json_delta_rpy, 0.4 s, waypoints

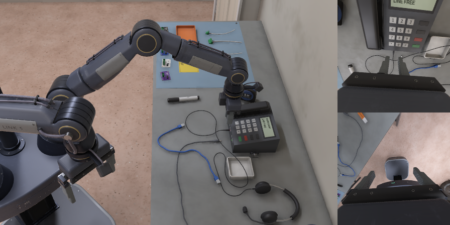R 445 29 1130, 0 0 -100, 0 -100 0, 110. L 440 623 896, 0 0 -100, 71 -71 0, 24. Camera 919 -198 1888, -48 50 -72, 72 69 0

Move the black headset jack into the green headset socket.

{"right": {"position": {"x": 0.0, "y": 0.1, "z": -0.1}, "rotation": {"roll": 0.1, "pitch": -0.1, "yaw": 0.0}}, "left": {"position": {"x": -1.0, "y": -0.4, "z": -66.9}, "rotation": {"roll": -0.1, "pitch": 0.1, "yaw": 0.0}}}
